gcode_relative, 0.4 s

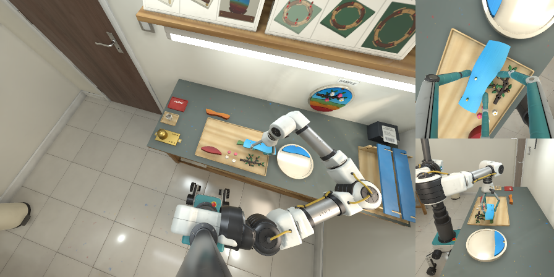R 475 -256 76, 0 0 -100, -98 18 0, 67, tips 0 -43 199, 33 22 199, -32 20 199. Base. Camera 149 2 945, 35 7 -93, 18 -98 -1

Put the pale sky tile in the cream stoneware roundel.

G91 G1 X-10.5 Y-105.8 Z0.0 A0.0 B-0.2 C0.5 S52.5
